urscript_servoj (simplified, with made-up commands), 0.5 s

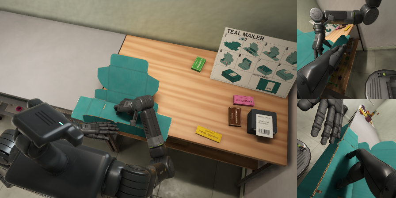R joints 24 13 -29 101 52 -87 -49, 396 -28 795, 5 2 -100, 6 100 3, 95, tips 16 -9 124, 24 99 126, 7 101 125, -10 42 59, -22 41 53. L joints -15 25 -19 136 48 -70 -19, 219 53 807, -11 -29 -95, -56 81 -19, 30, tips 56 -104 74, 27 -144 97, 4 -153 102, -17 -145 97, -40 -123 85. Torso joints 296. Base. Camera -88 -335 1969, 45 16 -88, 28 -96 -4
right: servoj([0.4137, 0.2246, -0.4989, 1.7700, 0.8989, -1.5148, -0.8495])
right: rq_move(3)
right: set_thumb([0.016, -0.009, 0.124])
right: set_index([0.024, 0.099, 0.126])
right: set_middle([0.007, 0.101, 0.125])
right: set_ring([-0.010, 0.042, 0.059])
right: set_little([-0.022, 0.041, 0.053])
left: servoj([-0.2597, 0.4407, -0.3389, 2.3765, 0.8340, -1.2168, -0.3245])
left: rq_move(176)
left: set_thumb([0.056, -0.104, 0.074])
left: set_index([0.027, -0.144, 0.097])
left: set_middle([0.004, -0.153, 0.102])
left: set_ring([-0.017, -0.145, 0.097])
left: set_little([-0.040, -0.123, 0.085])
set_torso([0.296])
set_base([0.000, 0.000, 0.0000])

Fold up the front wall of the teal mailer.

right: servoj([0.4044, 0.2244, -0.5067, 1.7413, 0.8910, -1.5008, -0.8676])
right: rq_move(43)
right: set_thumb([0.015, -0.002, 0.126])
right: set_index([0.024, 0.100, 0.126])
right: set_middle([0.006, 0.102, 0.126])
left: servoj([-0.3929, 0.5253, -0.3653, 2.2893, 0.9257, -0.9591, -0.6308])
left: set_index([0.027, -0.143, 0.097])
left: set_middle([0.004, -0.154, 0.102])
left: set_ring([-0.018, -0.146, 0.097])
left: set_little([-0.042, -0.125, 0.082])
set_base([0.000, 0.000, 0.0003])
